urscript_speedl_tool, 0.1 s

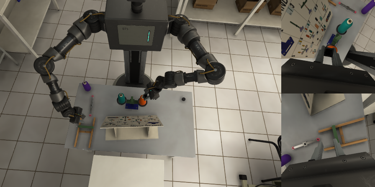R -365 1255 328, 27 96 -3, -12 1 -99, 34. L 88 1112 454, -45 89 -12, -24 1 97, 23. Base. Camera 1388, 4 92 40, 100 -5 0

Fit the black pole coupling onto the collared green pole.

speedl(in_tool([-0.094, 0.105, 0.135, -0.04, 0.01, -0.10]), a=5) # right
rq_move(175) # right
speedl(in_tool([0.167, 0.126, 0.140, -0.26, 0.00, 0.53]), a=5) # left
rq_move(223) # left
set_base([0.000, 0.000, 0.00])
